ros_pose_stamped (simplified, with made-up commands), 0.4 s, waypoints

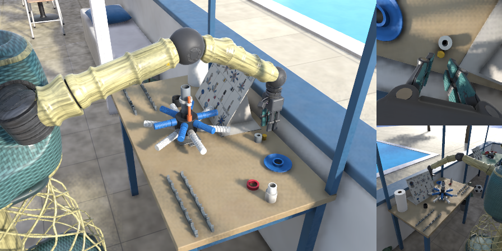R 989 -354 878, 0 0 -100, 24 97 0, 33. Base. Camera -61 -1192 1775, 48 67 -57, 80 -60 -2
pose: {position: {x: 0.9887, y: -0.3537, z: 0.8785}, orientation: {x: -0.120, y: -0.993, z: -0.001, w: 0.000}}
gripper: {position: 0.0330}
base: {forward: 0.0000, left: 0.0000, turn_left: 0.000}

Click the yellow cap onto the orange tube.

pose: {position: {x: 0.9884, y: -0.3533, z: 0.8184}, orientation: {x: -0.120, y: -0.993, z: -0.001, w: 0.000}}
